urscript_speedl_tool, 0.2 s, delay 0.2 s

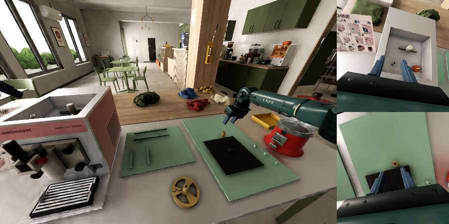R 365 391 556, -6 96 26, 98 0 20, 43. L -471 118 305, -13 77 63, 98 0 20, 45. Base. Camera 532, 0 50 86, 100 0 0

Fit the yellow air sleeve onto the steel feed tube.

speedl(in_tool([-0.011, 0.003, 0.077, 0.02, -0.01, -0.01]), a=5) # right
rq_move(156) # right
speedl(in_tool([0.000, 0.000, 0.000, 0.00, 0.00, 0.00]), a=5) # left
rq_move(151) # left
set_base([0.000, 0.000, 0.00])
